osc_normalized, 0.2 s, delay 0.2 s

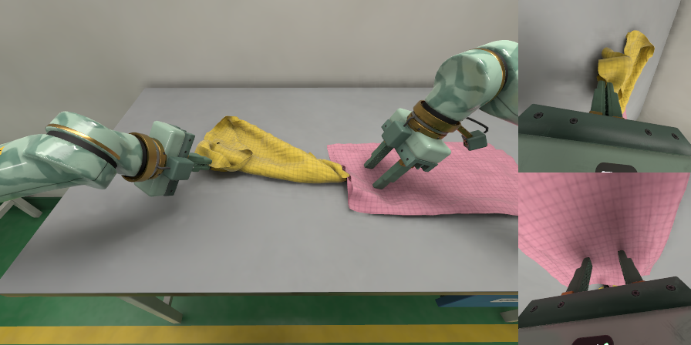R 563 -245 160, 0 28 -96, -100 1 0, 46. L 570 113 183, 60 -42 -68, 56 -39 73, 2. Base. Head 0 48. Camera 267 0 489, 67 0 -74, 0 -100 0

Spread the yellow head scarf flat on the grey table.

[0.000, 0.000, 0.000, 0.000, 0.000, 0.000, 0.16, -0.013, 0.011, 0.078, 0.046, 0.061, -0.023, 0.91, 0.000, 0.000, 0.000, 0.000, 0.000]
